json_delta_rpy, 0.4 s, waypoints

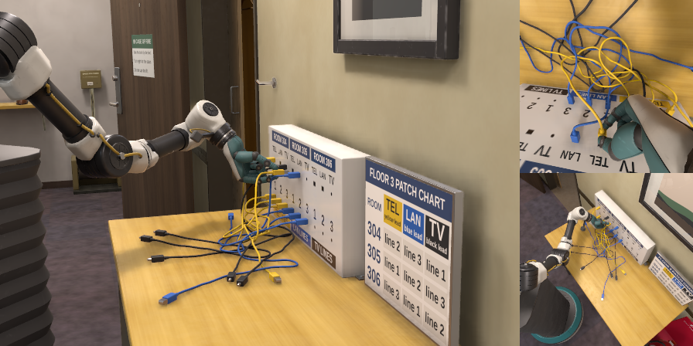R 556 -461 165, 18 -98 -12, 8 13 -99, 0, tips 14 37 123, 17 58 125, 7 45 63, -10 43 56, -22 42 51. Base. Camera -933 -1306 496, 84 50 -19, 51 -86 -2

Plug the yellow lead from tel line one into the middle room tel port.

{"arm": {"position": {"x": 1.3, "y": -2.6, "z": 1.1}, "rotation": {"roll": -0.9, "pitch": -0.9, "yaw": -0.5}, "thumb": {"thumb_x": 4.1, "thumb_y": 25.0, "thumb_z": -10.9}, "index": {"index_x": 4.7, "index_y": -27.9, "index_z": -13.9}, "middle": {"middle_x": 0.0, "middle_y": 0.1, "middle_z": 0.0}, "ring": {"ring_x": -0.1, "ring_y": 0.1, "ring_z": 0.0}, "little": {"little_x": 0.6, "little_y": -0.8, "little_z": 0.8}}, "base": {"forward": -0.1, "left": 0.1, "turn_left": 0.0}}
